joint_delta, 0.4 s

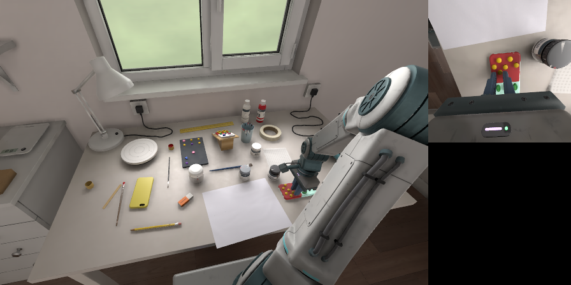R joints 62 26 25 125 -20 32 68, 361 -263 779, 0 0 -100, 100 -1 0, 14. Torso joints 403. Base. Head -11 42. Camera 5 134 1421, 72 -14 -67, -20 -98 0

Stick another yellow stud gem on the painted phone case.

R499501499500499499500494 B500500500
